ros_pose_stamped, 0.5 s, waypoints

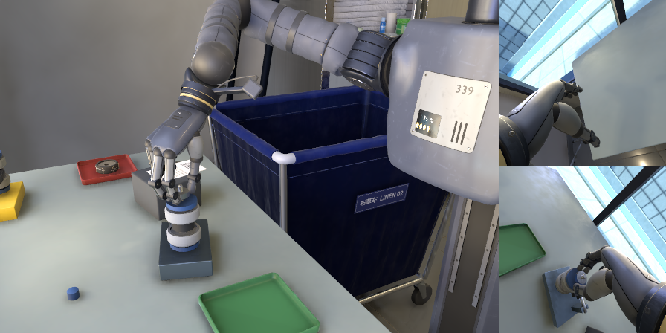R 524 -190 145, 0 -1 -100, 94 35 0, 27, tips 15 25 125, 24 68 126, 6 68 125, -10 40 66, -21 39 59. L 466 362 229, 0 0 -100, -100 0 0, 96, tips 15 12 123, 21 -106 124, 4 -106 125, -13 -107 122, -28 -104 102. Base. Camera 764 430 465, -48 -79 -39, -85 52 -1
right_pose: {position: {x: 0.5236, y: -0.1905, z: 0.1450}, orientation: {x: 0.569, y: 0.822, z: -0.004, w: 0.002}}
right_gripper: {position: 0.0274}
right_thumb: {thumb_x: 0.0151, thumb_y: 0.0253, thumb_z: 0.1248}
right_index: {index_x: 0.0237, index_y: 0.0678, index_z: 0.1255}
right_middle: {middle_x: 0.0061, middle_y: 0.0677, middle_z: 0.1252}
right_ring: {ring_x: -0.0098, ring_y: 0.0404, ring_z: 0.0655}
right_little: {little_x: -0.0215, little_y: 0.0389, little_z: 0.0593}
left_pose: {position: {x: 0.4660, y: 0.3618, z: 0.2294}, orientation: {x: 0.707, y: -0.707, z: 0.000, w: 0.000}}
left_gripper: {position: 0.0960}
left_thumb: {thumb_x: 0.0150, thumb_y: 0.0120, thumb_z: 0.1231}
left_index: {index_x: 0.0211, index_y: -0.1057, index_z: 0.1242}
left_middle: {middle_x: 0.0040, middle_y: -0.1062, middle_z: 0.1253}
left_ring: {ring_x: -0.0126, ring_y: -0.1069, ring_z: 0.1215}
left_little: {little_x: -0.0282, little_y: -0.1044, little_z: 0.1022}
base: {forward: 0.0000, left: 0.0000, turn_left: 0.000}

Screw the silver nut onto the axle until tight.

right_pose: {position: {x: 0.5254, y: -0.1911, z: 0.1450}, orientation: {x: 0.234, y: 0.972, z: -0.003, w: -0.002}}
right_gripper: {position: 0.0276}
right_thumb: {thumb_x: 0.0150, thumb_y: 0.0255, thumb_z: 0.1248}
right_index: {index_x: 0.0238, index_y: 0.0683, index_z: 0.1260}
right_middle: {middle_x: 0.0062, middle_y: 0.0678, middle_z: 0.1252}
right_ring: {ring_x: -0.0099, ring_y: 0.0402, ring_z: 0.0653}
right_little: {little_x: -0.0208, little_y: 0.0394, little_z: 0.0595}
left_pose: {position: {x: 0.4662, y: 0.3625, z: 0.2290}, orientation: {x: 0.707, y: -0.707, z: 0.000, w: 0.000}}
